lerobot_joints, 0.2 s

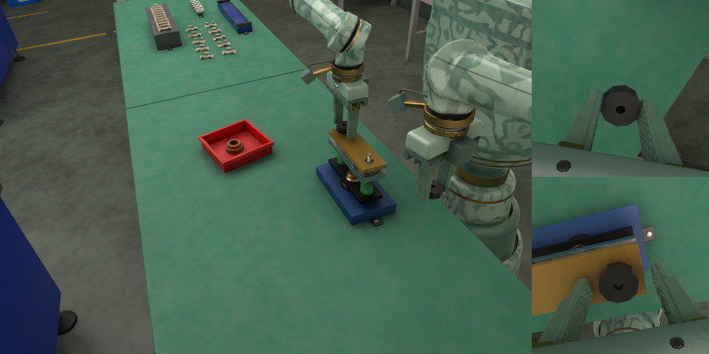R joints 91 28 -98 119 -131 100 63, 368 -76 157, 1 0 -100, -3 -100 0, 59. L joints 84 59 -79 129 -133 116 131, 370 237 209, 0 0 -100, -98 -17 0, 35. Torso joints 354. Base. Camera 774 669 687, -21 -75 -62, -94 33 -8
{"right_j1.pos": 90.8, "right_j2.pos": 28.1, "right_j3.pos": -97.8, "right_j4.pos": 119.0, "right_j5.pos": -130.6, "right_j6.pos": 100.0, "right_j7.pos": 62.8, "right_grip.pos": 54, "left_j1.pos": 83.6, "left_j2.pos": 59.1, "left_j3.pos": -79.0, "left_j4.pos": 129.0, "left_j5.pos": -133.4, "left_j6.pos": 115.7, "left_j7.pos": 130.5, "left_grip.pos": 32, "t1.pos": 354.3, "forward.pos": 0.0, "left.pos": 0.0, "turn_left.pos": 0.0}

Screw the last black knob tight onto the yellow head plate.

{"right_j1.pos": 91.7, "right_j2.pos": 28.1, "right_j3.pos": -97.2, "right_j4.pos": 119.4, "right_j5.pos": -129.7, "right_j6.pos": 100.7, "right_j7.pos": 62.5, "right_grip.pos": 54, "left_j1.pos": 83.6, "left_j2.pos": 59.1, "left_j3.pos": -79.0, "left_j4.pos": 129.0, "left_j5.pos": -133.4, "left_j6.pos": 115.7, "left_j7.pos": 130.5, "left_grip.pos": 0, "t1.pos": 354.4, "forward.pos": 0.1, "left.pos": -0.1, "turn_left.pos": 0.0}
